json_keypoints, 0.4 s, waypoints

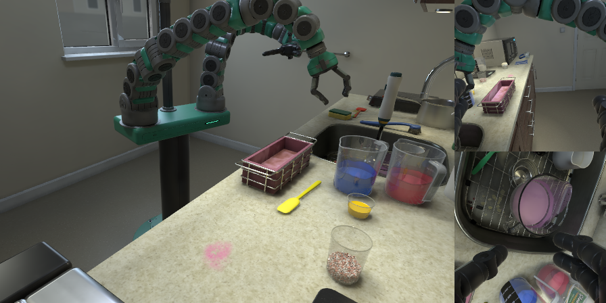R 821 102 349, 42 30 -86, 68 53 51, 47, tips 0 -32 145, 12 32 147, -12 32 147. L 476 243 450, 33 -94 -7, -94 -32 -15, 126, tips 0 75 145, 12 -74 147, -12 -74 147. Camera 1279 -813 548, -66 63 -40, 67 74 5
{"right": {"points": [770.8, 66.1, 451.9, 798.1, 84.4, 331.7, 843.2, 119.8, 365.9], "thumb": [0.0, -32.3, 145.5], "index": [11.5, 31.6, 146.6], "middle": [-11.5, 31.5, 146.6]}, "left": {"points": [436.5, 356.4, 458.8, 408.0, 220.2, 439.1, 544.6, 266.7, 461.7], "thumb": [0.0, 75.1, 145.4], "index": [11.5, -74.1, 146.5], "middle": [-11.5, -74.1, 146.5]}}

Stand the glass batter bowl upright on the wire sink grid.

{"done": true}
